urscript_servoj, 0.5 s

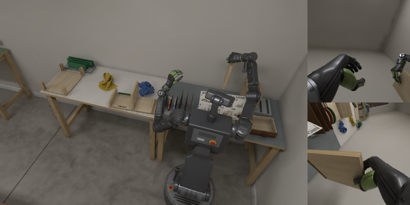R joints 103 12 -32 62 -112 93 119, 604 -77 532, 71 0 -70, 2 100 1, 12, tips 16 33 124, 24 60 125, 6 60 125, -10 43 56, -22 42 51. L joints 9 30 29 124 -33 31 110, 395 293 457, 68 -69 26, 19 -18 -97, 28, tips 15 -25 124, 22 -69 125, 4 -69 125, -13 -69 122, -28 -71 110. Torso joints 459. Base. Camera -977 101 1528, 67 21 -71, 31 -95 1
servoj([1.7973, 0.2093, -0.5505, 1.0771, -1.9534, 1.6148, 2.0852]) # right
rq_move(222) # right
set_thumb([0.016, 0.033, 0.124]) # right
set_index([0.024, 0.060, 0.125]) # right
set_middle([0.006, 0.060, 0.125]) # right
set_ring([-0.010, 0.043, 0.056]) # right
set_little([-0.022, 0.042, 0.051]) # right
servoj([0.1578, 0.5320, 0.5067, 2.1665, -0.5777, 0.5417, 1.9250]) # left
rq_move(180) # left
set_thumb([0.015, -0.025, 0.124]) # left
set_index([0.022, -0.069, 0.125]) # left
set_middle([0.004, -0.069, 0.125]) # left
set_ring([-0.013, -0.069, 0.122]) # left
set_little([-0.028, -0.071, 0.110]) # left
set_torso([0.459])
set_base([0.000, 0.000, 0.0000])

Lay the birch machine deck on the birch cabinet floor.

servoj([1.8007, 0.2082, -0.5508, 1.0755, -1.9534, 1.6160, 2.0867]) # right
rq_move(254) # right
set_thumb([0.016, 0.058, 0.114]) # right
set_index([0.022, 0.047, 0.120]) # right
set_middle([0.005, 0.047, 0.118]) # right
set_little([-0.021, 0.041, 0.052]) # right
servoj([0.1573, 0.5320, 0.5080, 2.1662, -0.5772, 0.5429, 1.9251]) # left
set_base([-0.061, 0.091, -0.0368])
